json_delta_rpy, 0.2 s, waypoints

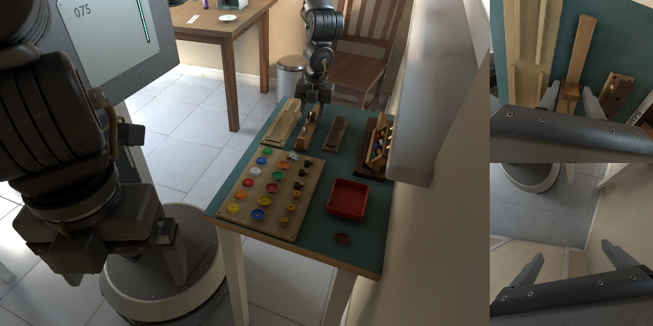R 480 -370 273, 0 0 -100, 88 47 0, 110. L 456 387 19, 0 0 -100, 99 11 0, 44. Camera 696 -455 588, -39 64 -66, 88 48 -5

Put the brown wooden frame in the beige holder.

{"right": {"position": {"x": -0.1, "y": 0.1, "z": -0.2}}, "left": {"position": {"x": 0.1, "y": 0.1, "z": 0.5}, "grip": 0.03}}
